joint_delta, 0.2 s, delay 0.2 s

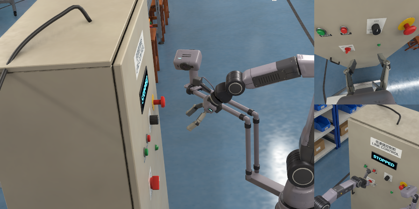R joints 51 -17 123 -7 26 -9, 214 -277 1293, 43 -61 -67, -66 -72 23, 59. Camera 1195 822 2105, -55 -70 -45, -76 65 -10

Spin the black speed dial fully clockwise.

R574542603440179516499
